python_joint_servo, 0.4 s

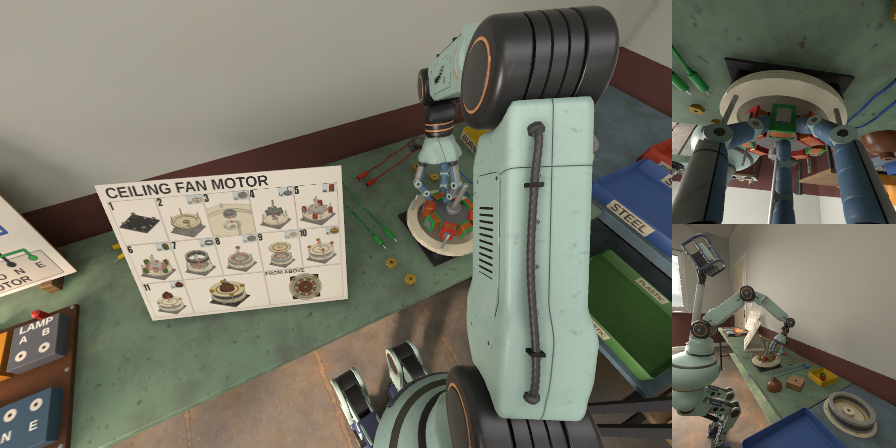R joints 28 33 84 -7 80 88, 360 -253 81, -49 3 -87, -36 -92 17, 27, tips 0 -25 147, 18 11 146, -17 9 146. Torso joints 163. Base. Head -25 55. Camera 46 180 623, 52 -24 -82, -42 -91 0
arm.servo_j([0.483, 0.572, 1.472, -0.120, 1.391, 1.536])
arm.gripper.move(0.027)
arm.move_thumb(0.000, -0.025, 0.147)
arm.move_index(0.018, 0.011, 0.146)
arm.move_middle(-0.017, 0.009, 0.146)
torso.move(0.163)
base.move(0.000, 0.000, 0.000)
head.move(-0.437, 0.959)

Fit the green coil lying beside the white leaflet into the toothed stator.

arm.servo_j([0.482, 0.573, 1.470, -0.121, 1.393, 1.536])
arm.gripper.move(0.038)
arm.move_thumb(0.000, -0.030, 0.147)
arm.move_index(0.030, 0.018, 0.145)
head.move(-0.439, 0.958)
